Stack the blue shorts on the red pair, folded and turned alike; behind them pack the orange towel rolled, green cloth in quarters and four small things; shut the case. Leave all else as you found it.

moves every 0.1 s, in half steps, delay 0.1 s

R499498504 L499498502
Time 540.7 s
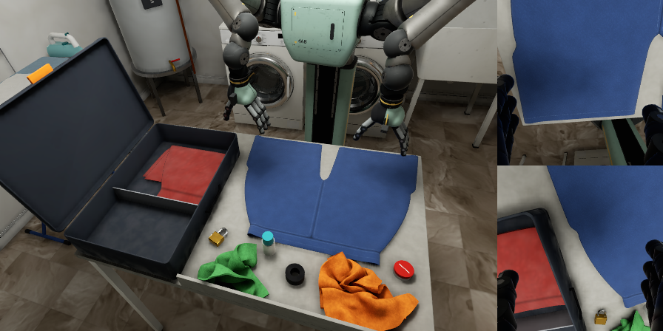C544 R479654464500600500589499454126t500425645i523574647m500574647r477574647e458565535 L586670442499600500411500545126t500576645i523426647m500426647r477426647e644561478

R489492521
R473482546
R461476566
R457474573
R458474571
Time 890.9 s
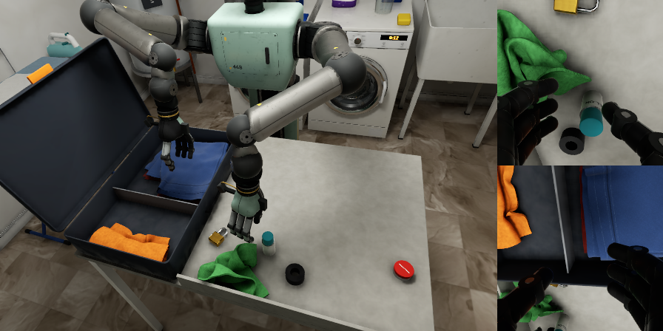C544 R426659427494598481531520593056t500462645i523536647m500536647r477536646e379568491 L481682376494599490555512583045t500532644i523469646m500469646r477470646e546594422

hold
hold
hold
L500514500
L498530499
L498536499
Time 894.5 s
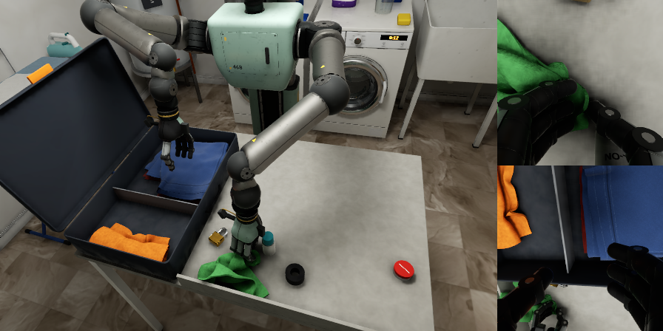C544 R426659427494598481531520593056t500462645i523536647m500536647r477536646e379568491 L478705371493599489555513583009t500515645i523488646m500487646r477488646e538607421

L500504498t500496500i500504500m500503500r500504500
Lt500495500i500504500m500504500r500504500
Lt500495500i500504501r500504501
Lt500494500i500504501m500504501r500504501
Lt500499499i500505500r500505500
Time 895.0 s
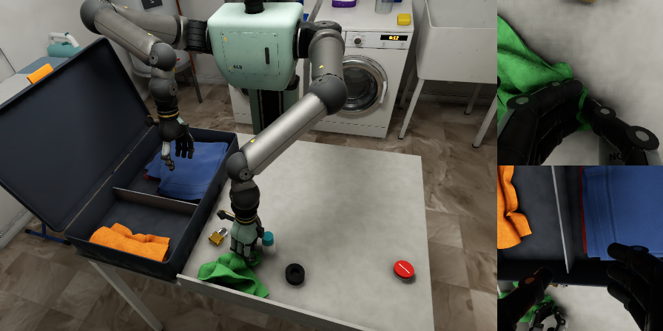C544 R426659427494598481531520593056t500462645i523536647m500536647r477536646e379568491 L477705370493599489555513583003t500511646i523494647m500491647r477494647e537607421

Li500505500m500500499r500506500
Lt500487494i500505497m500506497r500506497
Lt500477489i500509495m500510496r500509495
Lt500470484i500512493m500515494r500512493
Li500509495
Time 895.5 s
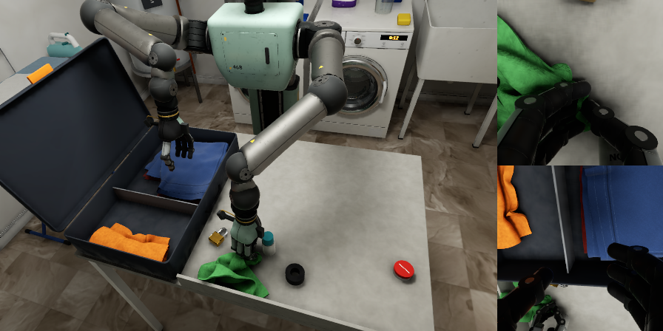C544 R426659427494598481531520593056t500462645i523536647m500536647r477536646e379568491 L477705370494599489555512583001t500509645i523503644m500490646r477501644e537608421

Lt500475485
Li500501499
L500502502r500502499
L496488499
L491472496
L487460497
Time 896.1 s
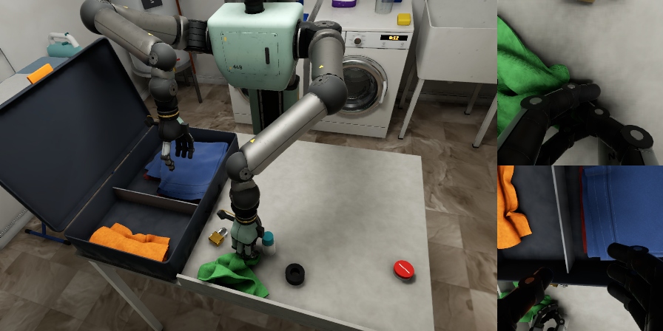C544 R426659427494598481531520593056t500462645i523536647m500536647r477536646e379568491 L477704370494599489555512583000t500504644i523510640m500487647r477508641e537607421

L485454500
L488454501t500481488m500521492
L490456501498500500500
L490458501
L490458502499500502500e491476504
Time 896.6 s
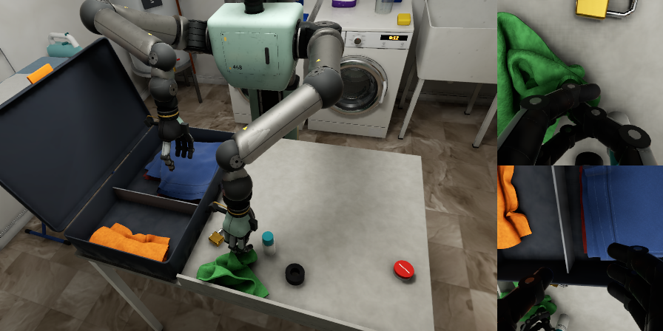C544 R426659427494598481531520593056t500462645i523536647m500536647r477536646e379568491 L473693369493599489555513583000t500500642i523510640m500485649r477509641e534602422

L488456503497500503500
L490456502
L491456504497500503500
L491456504i500501501
L493456504496500501500
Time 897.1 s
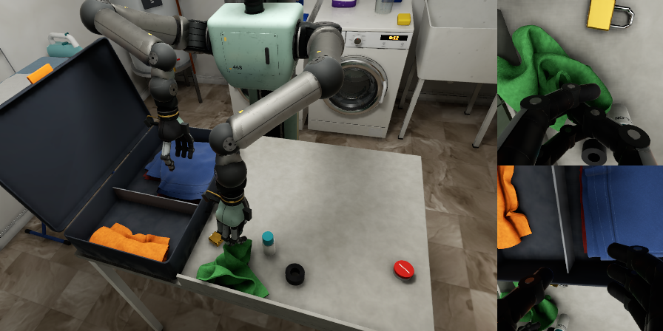C544 R426659427494598481531520593056t500462645i523536647m500536647r477536646e379568491 L470682369491599487554516582000t500500642i523510640m500485649r477509641e534595423

L493456506496500501500i500501500
L496454507497502503500m500523491r500501500
L498456507499504502500e500470508
L498456507499504502500e497462511
L498454507497504503500e498466509
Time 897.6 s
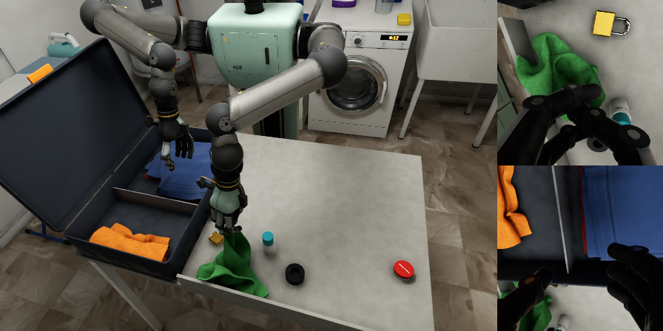C544 R426659427494598481531520593056t500462645i523536647m500536647r477536646e379569491 L468670370489598484555519581000t500500642i523511640m500485649r477509641e536588424

L498456507497504503500e501478506
L500456506499504502500e502478508
L500456508498504500500
L501456510496504501500
L501456510497504503500
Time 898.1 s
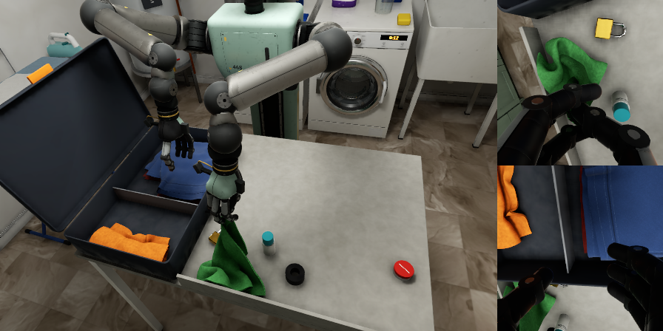C544 R426659427494598481531520593056t500462645i523536647m500536647r477536646e379568491 L467659371487598482558522579000t500500642i523511640m500485649r477509641e537580427

L502458510499504502500e503468514
L502470508e497472513
hold
hold
hold
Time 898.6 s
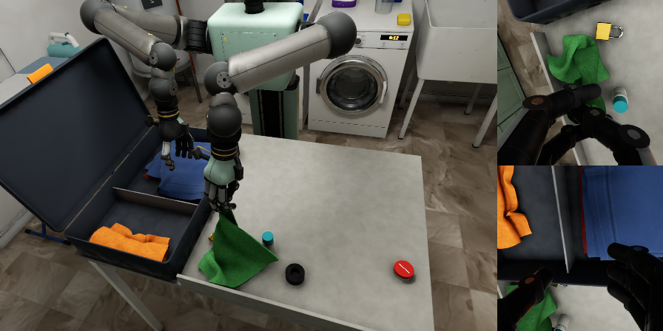C544 R426659427494598481531520593056t500462645i523536647m500536647r477536646e379568491 L467650373485597481560524576000t500500642i523511640m500485649r477509641e539574429

hold
hold
hold
hold
hold
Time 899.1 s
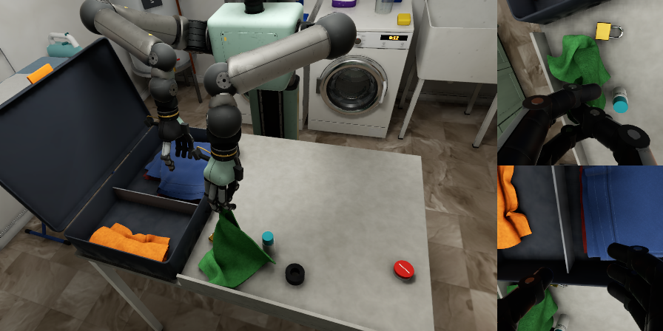C544 R426659427494598481531520593056t500462645i523536647m500536647r477536646e379568491 L467650373485597481560524577000t500500642i523511640m500485649r477509641e539574429

hold
hold
L500498502498500500500
hold
hold
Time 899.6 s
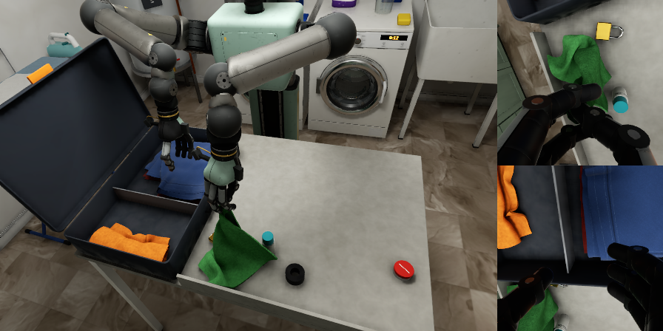C544 R426659427494598481531520593056t500462645i523536647m500536647r477536646e379568491 L467650373485597481560525576000t500500642i523511640m500485649r477509641e539574429

L503498503
hold
hold
hold
hold
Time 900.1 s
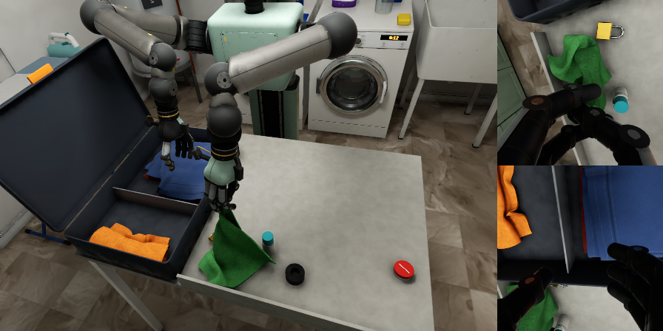C544 R426659427494598481531520593056t500462645i523536647m500536647r477536646e379568491 L467650373485597480560525576000t500500642i523511640m500485649r477509641e540574429

hold
hold
hold
L501470504498498500500
L499442504495494503500
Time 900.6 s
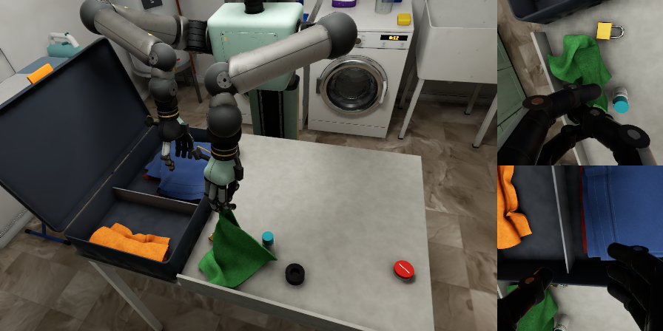C544 R426659427494598481531520593056t500462645i523536647m500536647r477536646e379568491 L467650373485597480560525576000t500500642i523511640m500485649r477509641e540574429

L500430506493492506500
L502434510493492506500e505464519
L502432508491492504500e503454528
L502432508491492504500e502460524
L502432510493492504500e503470520
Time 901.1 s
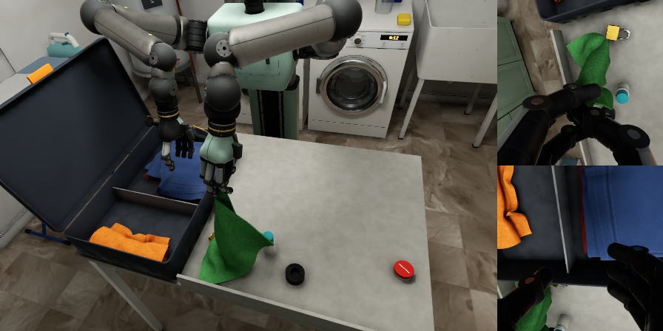C544 R426659427494598481531520593056t500462645i523536647m500536647r477536646e379569491 L467634374482595473553532578000t500500642i523511640m500484649r477509641e542564434

L503434512493492506500e503472518
L503434512493492506500t500483489e501464527
L505434511493490504500e498462532
L504432515493490504500e497468528
L505434519493492504500e500472523
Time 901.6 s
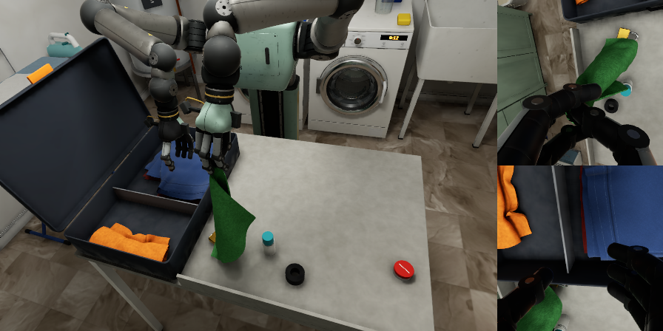C544 R426660427494598481531520593056t500462645i523536647m500536647r477536646e379569491 L467616376481592466545540580000t500499642i523511640m500484649r477509641e544555441

L507436521494492501500e501472527
L512440524494490501500e501464537
L514446531493490504500e513466536
L521454542493490504500
L528468551498490500500e527478526
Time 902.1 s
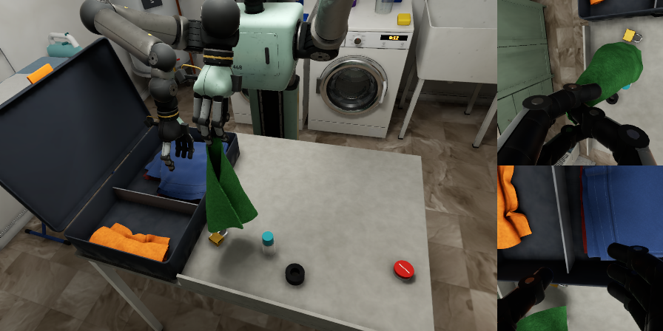C544 R426660427494598481531520593056t500462645i523536647m500536647r477536646e379568491 L469600381481589458537546581000t500499642i523511640m500484649r477510641e547545450

L532482554502490500500e523474533
L535490555504492499500e529480532
L535492557504494499500e533488523
L535492557504494499500e532492519
L538494558503494497500e533494516
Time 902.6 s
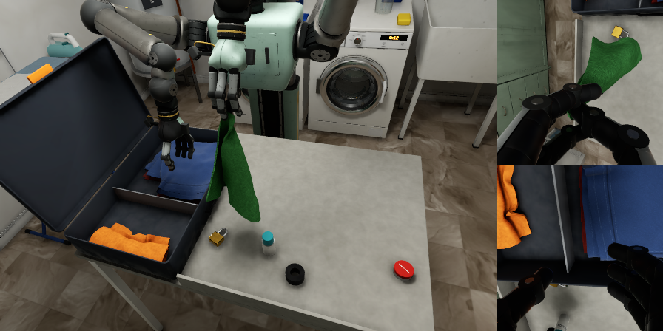C544 R426659427494598481531520593056t500462645i523536647m500536647r477536646e379569491 L478595395484589457531546583000t500499641i523511640m500484649r477510641e556540458

L537498556505496497500e532492521
L539500556506498499500e535486532
L542506551508498498500e537492530
L547510548508498498500e539502517
L548516541508500498500e541508506
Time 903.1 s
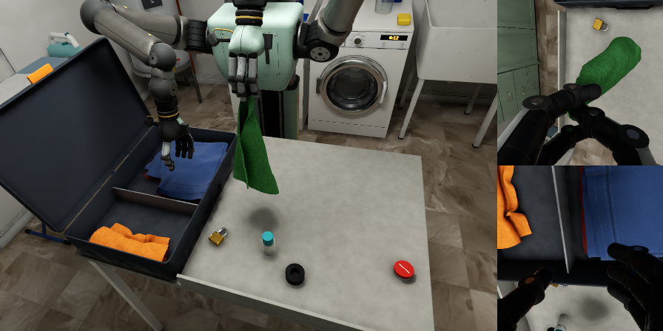C544 R426659427494598481531520593056t500462645i523536647m500536647r477536646e379569491 L488595410487591460528542586000t500499641i523511640m500484649r477510641e567537466

L551522538510500498500e543512506
L553526536509500496500
L547524531507500496500
L528512520
hold
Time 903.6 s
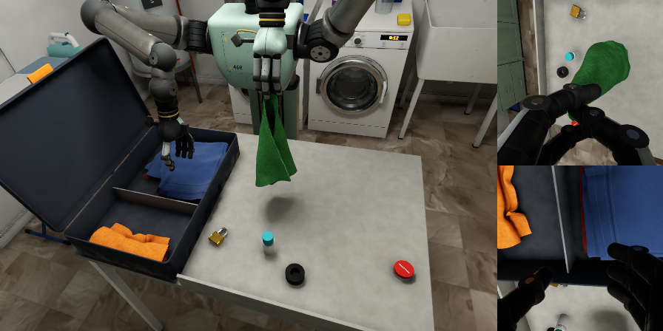C544 R426659427494598481531520593056t500462645i523536647m500536647r477536646e379569491 L501601420489594467529535589000t500499641i523511640m500484649r477510641e580540468

L499500504
hold
hold
hold
hold
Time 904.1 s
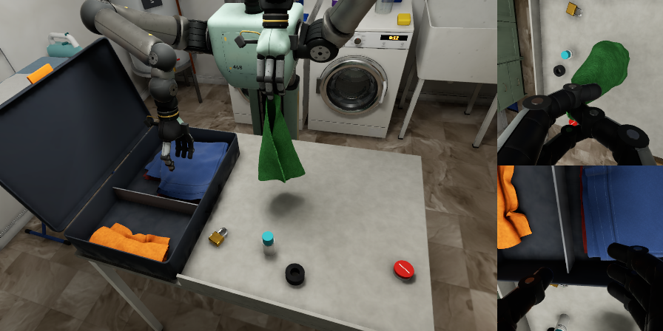C544 R426659427494598481531520593056t500462645i523536647m500536647r477536646e379569491 L502602420490594467529534589000t500499641i523511640m500484649r477510641e581541468

hold
hold
hold
L500498502
hold
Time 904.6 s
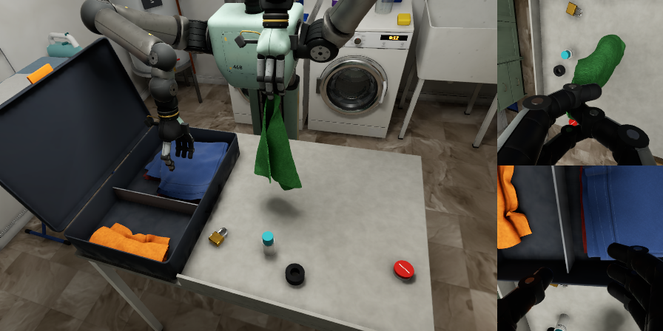C544 R426659427494598481531520593056t500462645i523536647m500536647r477536646e379569491 L502602420490594467529534589000t500499641i523511640m500484649r477510641e581541468

hold
hold
hold
hold
hold
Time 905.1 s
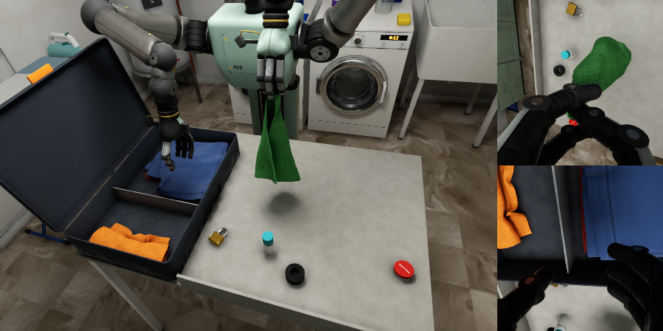C544 R426659427494598481531520593056t500462645i523536647m500536647r477536646e379569491 L503602420490594467529534589000t500499641i523511640m500484649r477510641e581541468

hold
hold
hold
hold
hold
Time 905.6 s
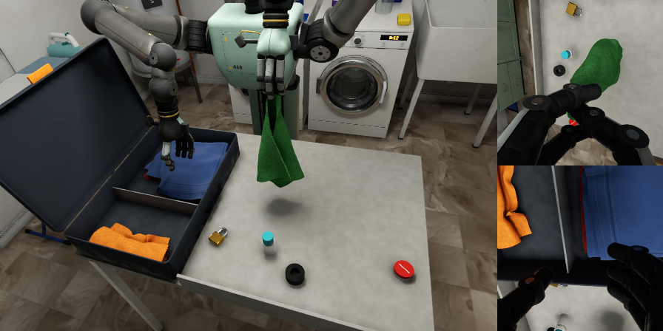C544 R426659427494598481531520593056t500462645i523536647m500536647r477536646e379569491 L503602420490594467529534589000t500499641i523511640m500484649r477510641e581541468

hold
hold
hold
hold
hold
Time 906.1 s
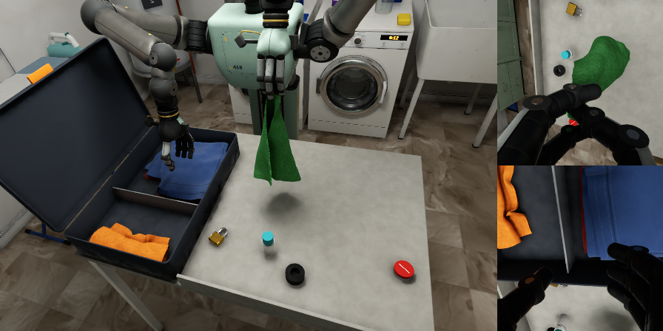C544 R426659427494598481531520593056t500462645i523536647m500536647r477536646e379569491 L503602420490594467529534589000t500499641i523511640m500484649r477510641e581541468

hold
hold
hold
hold
hold
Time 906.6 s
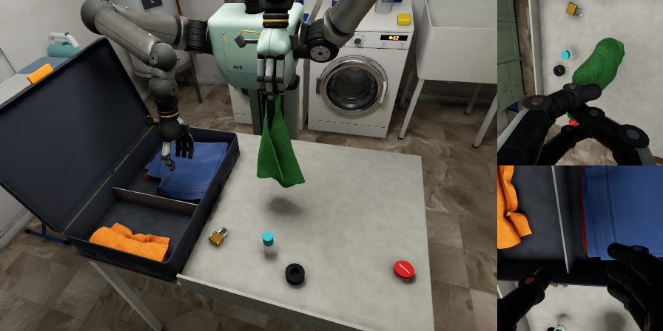C544 R426659427494598481531520593056t500462645i523536647m500536647r477536646e379569491 L503602420490594467529534589000t500499641i523511640m500484649r477510641e581541468

hold
hold
hold
hold
hold
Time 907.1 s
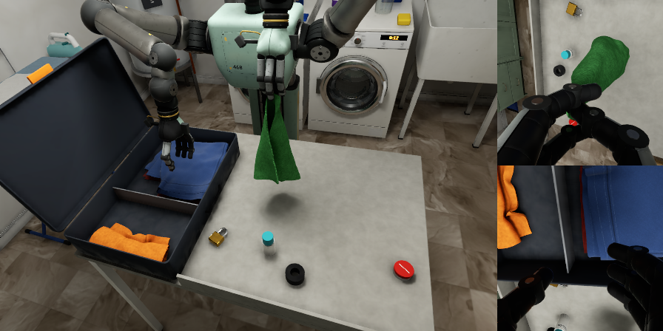C544 R426659427494598481531520593056t500462645i523536647m500536647r477536646e379569491 L503602420490594467529534589000t500499641i523511640m500484649r477510641e581541468

hold
hold
hold
hold
hold
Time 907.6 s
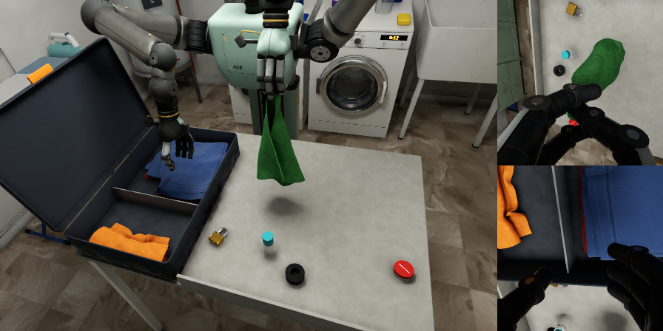C544 R426659427494598481531520593056t500462645i523536647m500536647r477536646e379569491 L503602420490594467529534589000t500499641i523511640m500484649r477510641e581541468

hold
hold
hold
hold
hold
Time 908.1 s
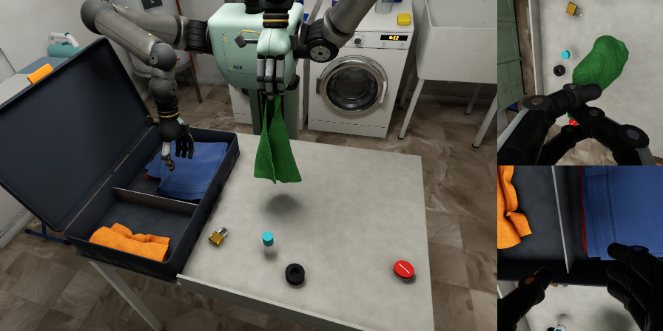C544 R426659427494598481531520593056t500462645i523536647m500536647r477536646e379569491 L503602420490594467529534589000t500499641i523511640m500484649r477510641e581541468

hold
hold
hold
hold
hold
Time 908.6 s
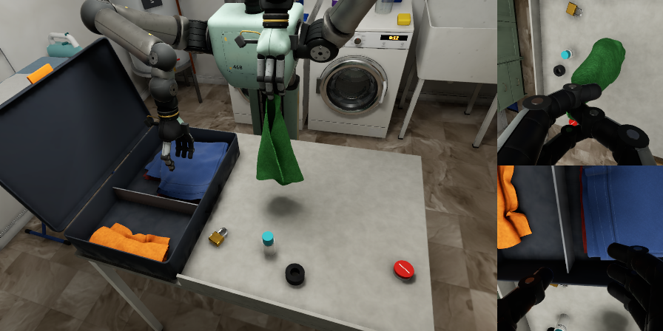C544 R426659427494598481531520593056t500462645i523536647m500536647r477536646e379569491 L503602420490594467529534589000t500499641i523511640m500484649r477510641e581541468

hold
hold
hold
hold
hold
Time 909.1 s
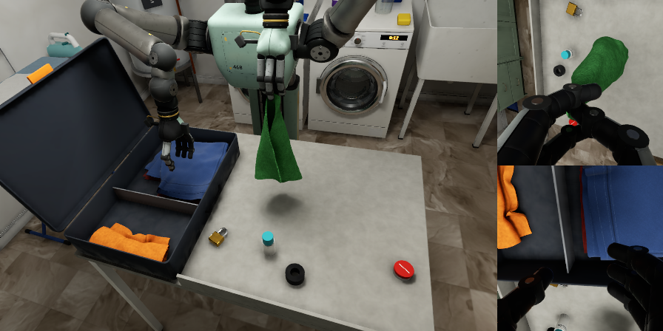C544 R426659427494598481531520593056t500462645i523536647m500536647r477536646e379569491 L503602420490594467529534589000t500499641i523511640m500484649r477510641e581541468

hold
hold
hold
hold
hold
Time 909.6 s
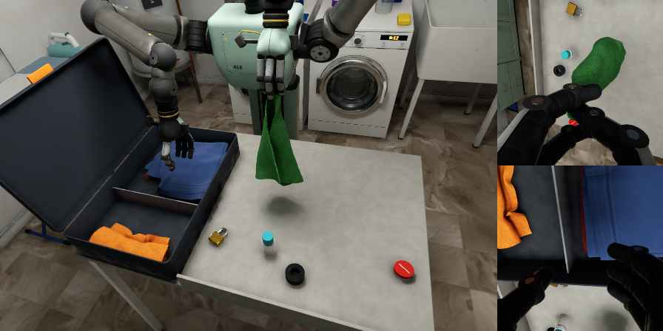C544 R426659427494598481531520593056t500462645i523536647m500536647r477536646e379569491 L503602420490594467529534589000t500499641i523511640m500484649r477510641e581541468

hold
hold
hold
B500505500
B499517499
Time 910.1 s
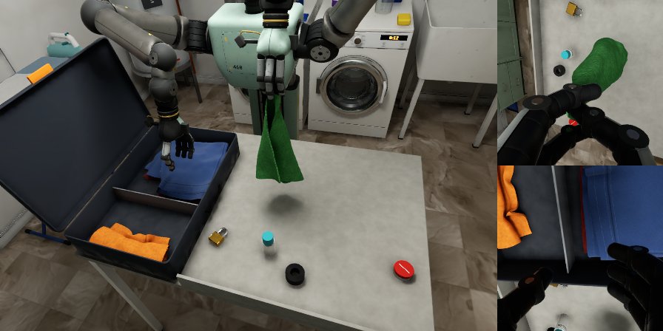C544 R426659427494598481531520593056t500462645i523536647m500536647r477536646e379569491 L503602420490594467529534589000t500499641i523511640m500484649r477510641e581541468

B498532497
B498544496
B498550497
L508498500500500502500 B498547497
B498535497
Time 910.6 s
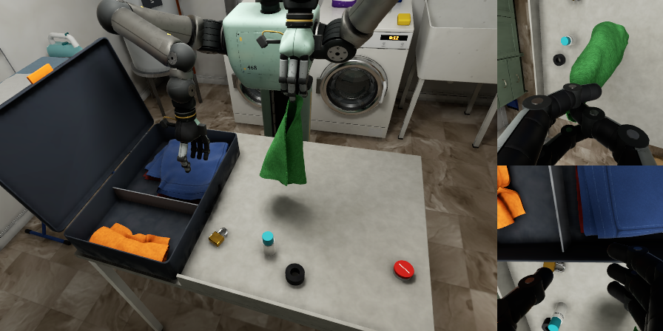C544 R442659423494598481532520593056t500462645i523536647m500536647r477536646e396568487 L519602416490594467530534589000t500499641i523511640m500484649r477510641e598541463

B499518498
L480496509
hold
hold
hold
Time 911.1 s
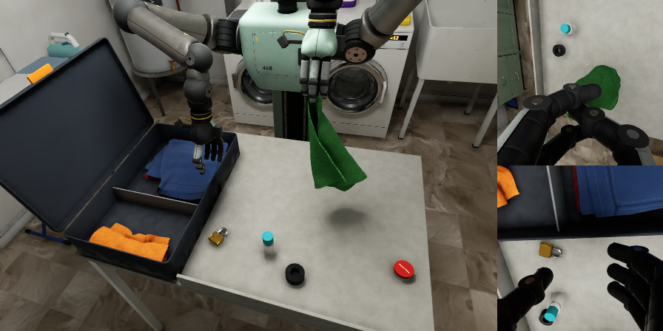C544 R449660422494598481532520593056t500462645i523536647m500536647r477536646e404569486 L526601414489594468531534589000t500499641i523511640m500484649r477510641e605541459

hold
hold
hold
hold
hold
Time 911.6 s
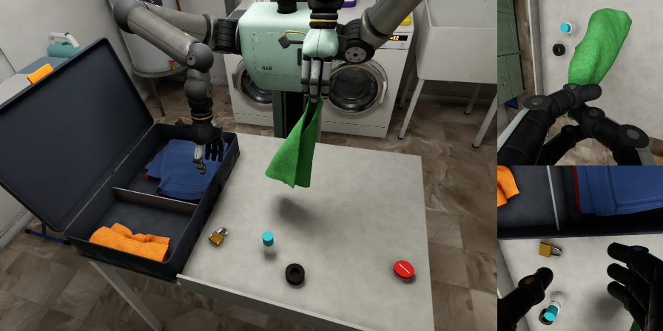C544 R451659421494598481532520593056t500462645i523536647m500536647r477536646e405569485 L528602413489594468531534589000t500499641i523511640m500484649r477510641e606541460

hold
hold
hold
hold
hold
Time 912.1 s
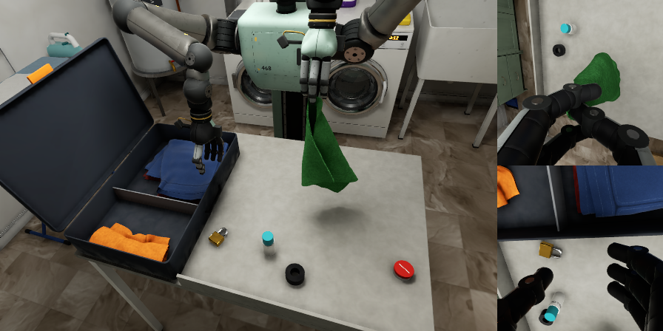C544 R450659421494598481532520593056t500462645i523536647m500536647r477536646e405569486 L527602413489594468531534589000t500499641i523511640m500484649r477510641e606541460

hold
hold
hold
hold
hold
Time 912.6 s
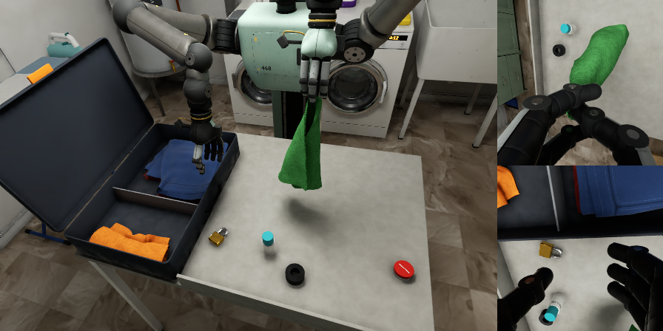C544 R450659421494598481532520593056t500462645i523536647m500536647r477536646e405569486 L527602413489594468531534589000t500499641i523511640m500484649r477510641e606541460

hold
hold
hold
hold
hold
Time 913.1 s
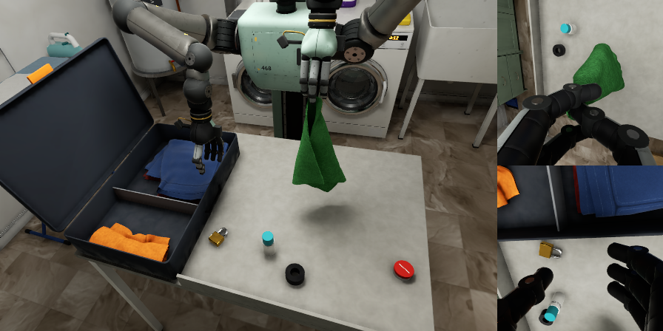C544 R450659421494598481532520593056t500462645i523536647m500536647r477536646e405569486 L527602413489594468531534589000t500499641i523511640m500484649r477510641e606541460

hold
hold
hold
hold
hold
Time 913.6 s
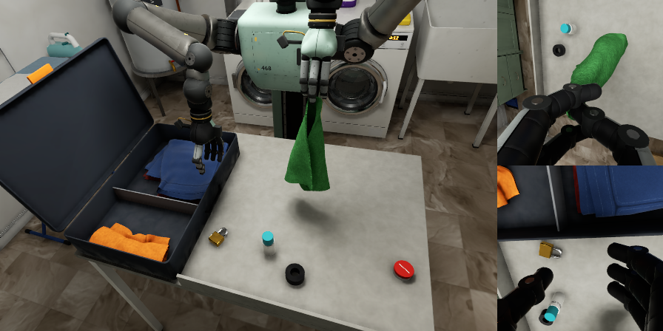C544 R450659421494598481532520593056t500462645i523536647m500536647r477536646e405569486 L527602413489594468531534589000t500499641i523511640m500484649r477510641e606541460

hold
hold
hold
hold
hold
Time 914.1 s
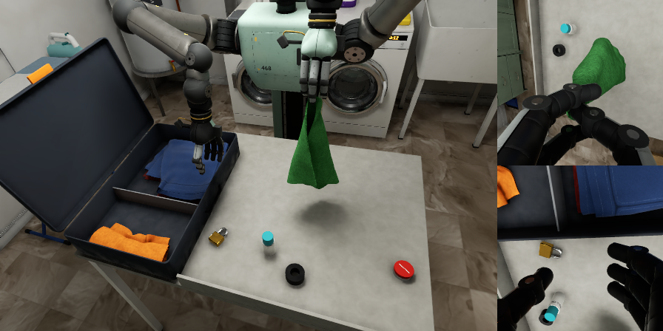C544 R450659421494598481532520593056t500462645i523536647m500536647r477536646e405569486 L527602413489594468531534589000t500499641i523511640m500484649r477510641e606541460

hold
hold
hold
hold
hold
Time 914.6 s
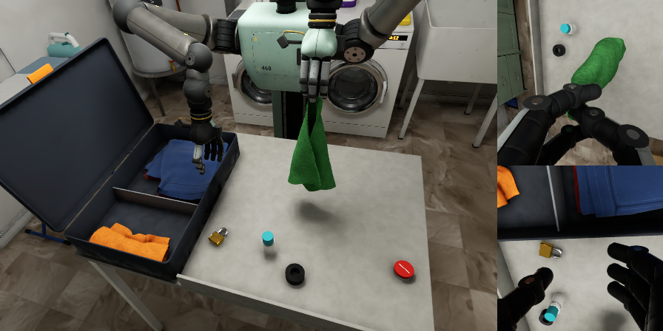C544 R450659421494598481532520593056t500462645i523536647m500536647r477536646e405569486 L527602413489594468531534589000t500499641i523511640m500484649r477510641e606541460

hold
hold
hold
hold
hold
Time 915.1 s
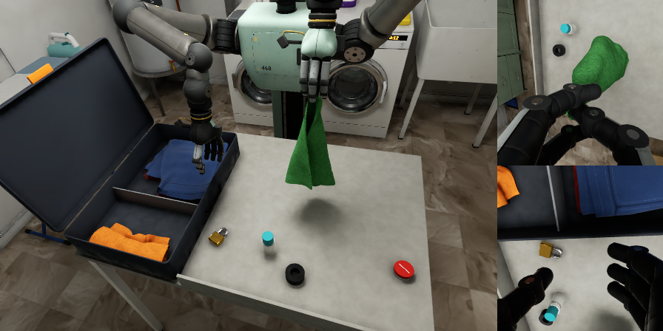C544 R450659421494598481532520593056t500462645i523536647m500536647r477536646e405569486 L527602413489594468531534589000t500499641i523511640m500484649r477510641e606541460

hold
hold
hold
hold
hold
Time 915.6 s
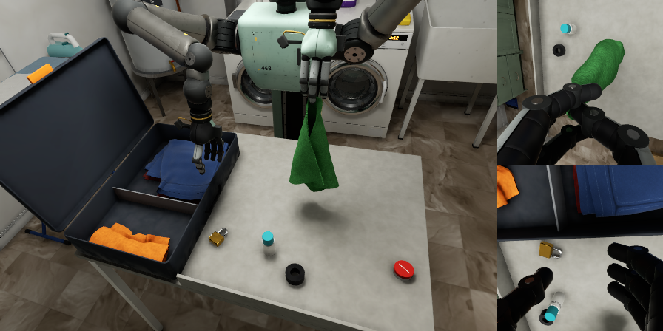C544 R450659421494598481532520593056t500462645i523536647m500536647r477536646e405569486 L527602413489594468531534589000t500499641i523511640m500484649r477510641e606541460

hold
hold
hold
hold
hold
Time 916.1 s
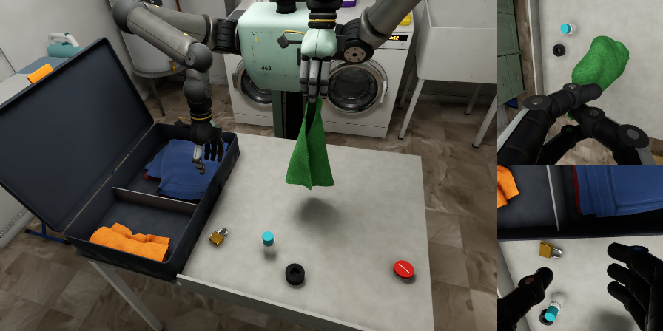C544 R450659421494598481532520593056t500462645i523536647m500536647r477536646e405569486 L527602413489594468531534589000t500499641i523511640m500484649r477510641e606541460

hold
hold
hold
hold
hold
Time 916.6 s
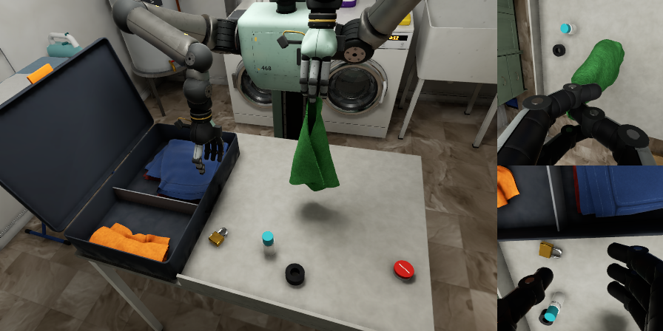C544 R450659421494598481532520593056t500462645i523536647m500536647r477536646e405569486 L527602413489594468531534589000t500499641i523511640m500484649r477510641e606541460

hold
R507498502500500498500t500503500i500497500m500497500r500497500 L502498501499514494500
R513496501499500496500t500507500i500493500m500493500r500493500 L504500501497530488500
R515496500499500494500t500510500i500490500m500490500r500490500 L504500501497536486500
R513496501499498494500t500512500i500489500m500489500r500489500 L504500501497534488500
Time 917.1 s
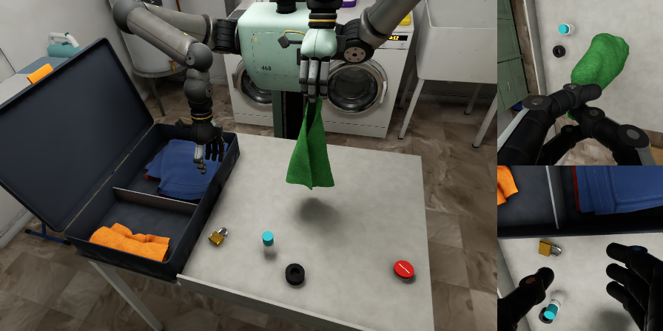C544 R452659421495598481532520593052t500464645i523534647m500534647r477534647e405569486 L527602413490594468541534585000t500499641i523511640m500484649r477510641e606541460

R513496503500498494500t500506500i500496500m500496500r500496500 L504500501497534488500
R513496503500500494500t500505499i500498500m500498500r500498500 L504500501497536486500e498496507
R513496503499500494500t500501500i500499500m500499500r500499500 L504500501497536486500
R513496503499500494500t500504500i500495500m500495500r500495500 L502498501497534486500
R513496503499500494500t500504500 L502498501497534486500
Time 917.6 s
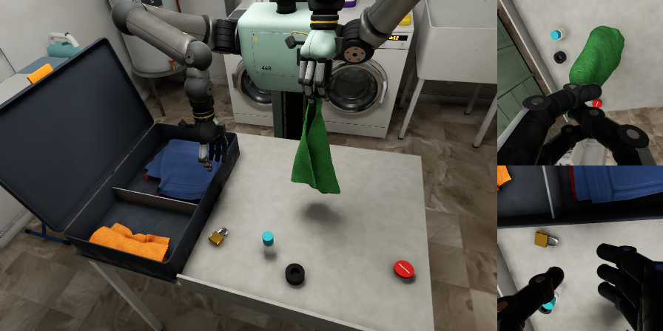C544 R455659421501598480533518593034t500474645i523526647m500525647r477526647e404570486 L529602413490594468570529565000t500499641i523511640m500484649r477510641e606540461

R513496503499498496500t500501500i500499500m500499500r500499500 L504500501497534488500
R511496503499498496500t500504499i500498500m500498500r500498500 L504500501497534488500
R513496503500500494500t500501500 L502500501497534486500e493492506
R512496505500500494500t500502500 L500498502497536486500
R510496506499500494500t500505499i500497499m500497499r500497499 L501498504497536486500
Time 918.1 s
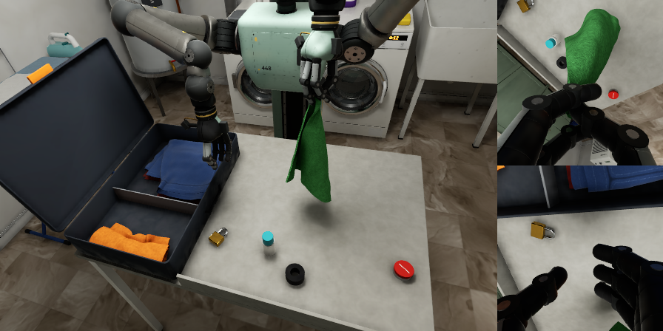C544 R459658421506598480533517593026t500478645i523521647m500521647r477521647e403571486 L529602412491594468590521538000t500498641i523511640m500484649r477510641e606539462

R512496505499500494500t500501500i500499500m500499500r500499500 L501500504497536488500
R513496503499498494500t500499500 L500500502497534488500
R511496503499498494500 L500498502498534490500e497498505
R510496506500500494500 L500498502498536490500
R510496508 L500498502498536490500
